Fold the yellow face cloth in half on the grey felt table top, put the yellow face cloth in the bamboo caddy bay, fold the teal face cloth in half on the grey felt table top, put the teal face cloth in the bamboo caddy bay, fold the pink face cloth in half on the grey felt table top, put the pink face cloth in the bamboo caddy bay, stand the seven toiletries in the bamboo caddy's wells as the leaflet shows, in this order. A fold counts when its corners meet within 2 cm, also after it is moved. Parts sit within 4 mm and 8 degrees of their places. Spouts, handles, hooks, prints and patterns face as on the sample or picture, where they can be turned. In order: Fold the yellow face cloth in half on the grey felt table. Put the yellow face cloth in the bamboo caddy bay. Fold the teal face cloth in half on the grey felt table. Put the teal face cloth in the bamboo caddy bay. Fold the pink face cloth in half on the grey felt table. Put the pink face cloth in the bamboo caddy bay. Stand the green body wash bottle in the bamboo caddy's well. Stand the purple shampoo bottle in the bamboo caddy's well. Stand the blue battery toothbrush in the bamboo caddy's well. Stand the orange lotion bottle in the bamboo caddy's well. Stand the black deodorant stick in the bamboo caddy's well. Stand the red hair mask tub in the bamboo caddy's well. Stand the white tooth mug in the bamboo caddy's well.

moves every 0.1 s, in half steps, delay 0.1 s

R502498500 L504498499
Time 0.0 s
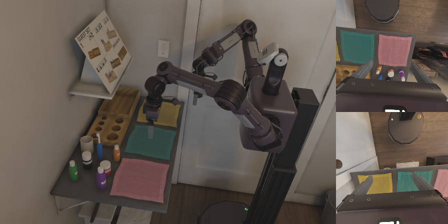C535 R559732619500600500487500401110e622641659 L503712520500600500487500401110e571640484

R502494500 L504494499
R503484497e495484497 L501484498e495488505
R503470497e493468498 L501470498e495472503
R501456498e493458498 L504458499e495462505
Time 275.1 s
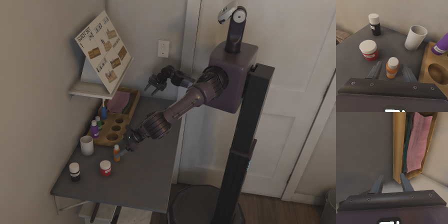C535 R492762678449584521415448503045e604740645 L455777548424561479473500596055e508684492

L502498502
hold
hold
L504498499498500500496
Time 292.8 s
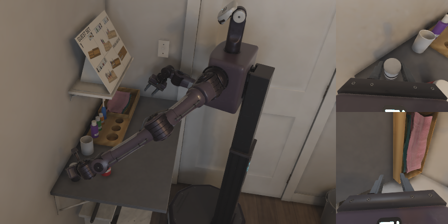C535 R492762678449584521415448503045e604740645 L411773515452561563579500561045e510684490

L504496501500500500496
L504496501
hold
hold
L502496502500500500496
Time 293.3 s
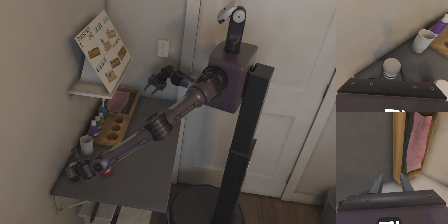C535 R492762678449584521415448503045e604740645 L411773515452561563579500561044e510684490

L504494501
L507484503e494486501
L509474506500498502500e500476492
L513462514500496502500e516468476
L522458518500494500500
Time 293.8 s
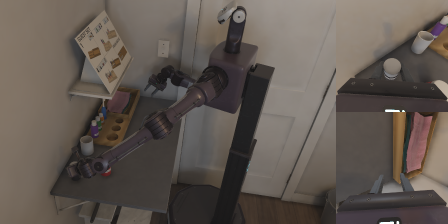C535 R491762678449584521415448503045e604739645 L412769516451561562579500562044e512679486

L532454528500488500500
L541456541500482500500
L543462548500480500500
L542470553500480500500
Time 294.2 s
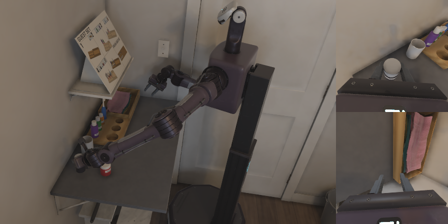C535 R492762678449584521415448503045e604740645 L419761523444561556571500570043e521670477

L540480555502480500500
L538486557502480500500
L537488560500480500500
L537488560500480500500
